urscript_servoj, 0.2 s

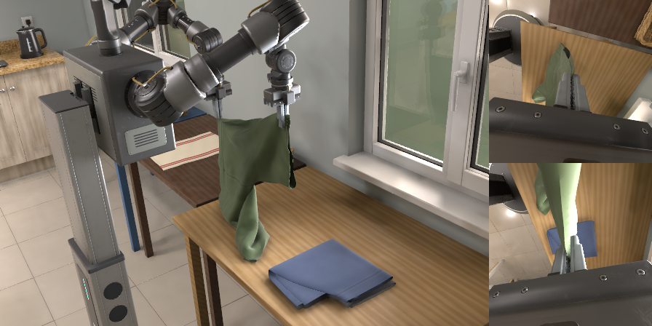R joints 123 23 -125 110 -61 21 -97, 502 -197 1212, 0 0 -100, 100 0 0, 3. L joints 114 24 -126 112 -59 11 84, 489 203 1139, 0 0 -100, 100 -1 0, 3. Torso joints 925. Base. Camera -437 -1485 1836, 47 77 -43, 83 -55 -8
servoj([2.1384, 0.4058, -2.1742, 1.9216, -1.0635, 0.3699, -1.6890]) # right
rq_move(248) # right
servoj([1.9843, 0.4254, -2.1941, 1.9632, -1.0280, 0.1897, 1.4630]) # left
rq_move(248) # left
set_torso([0.925])
set_base([0.000, 0.000, 0.0000])

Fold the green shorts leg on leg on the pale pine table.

servoj([2.1372, 0.4026, -2.1721, 1.9203, -1.0629, 0.3693, -1.6872]) # right
rq_move(244) # right
servoj([1.9835, 0.4279, -2.1962, 1.9619, -1.0284, 0.1884, 1.4583]) # left
rq_move(255) # left
set_base([0.000, 0.000, 0.0005])
